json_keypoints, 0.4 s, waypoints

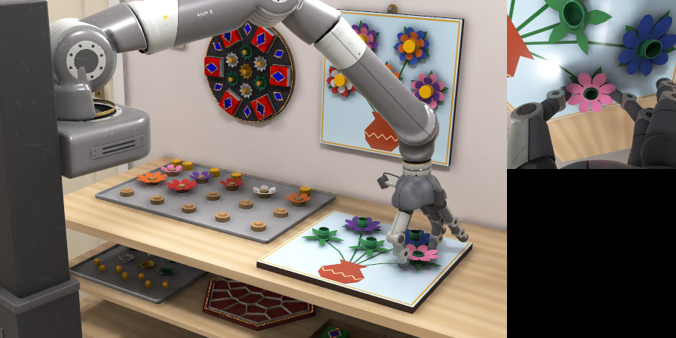R 626 -386 847, 5 -7 -100, 99 -14 6, 69, tips 0 -48 176, 30 114 165, 0 45 178, -30 114 166. Base. Camera -680 -1134 1527, 69 65 -32, 69 -72 1
{"arm": {"points": [620.2, -377.0, 966.7, 581.9, -379.6, 844.6, 670.2, -392.3, 849.9], "thumb": [0.0, -48.0, 175.8], "index": [30.3, 114.2, 165.4], "middle": [0.0, 44.7, 178.1], "ring": [-30.3, 113.5, 166.3]}, "base": [0.0, 0.0, 0.000]}

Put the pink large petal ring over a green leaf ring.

{"arm": {"points": [620.6, -377.6, 962.8, 589.3, -380.6, 841.2, 662.8, -391.3, 845.3], "thumb": [0.0, -46.4, 175.6], "index": [30.3, 114.8, 164.8], "middle": [0.0, 41.6, 177.9], "ring": [-30.3, 119.2, 161.9]}, "base": [-0.1, 0.0, 0.001]}
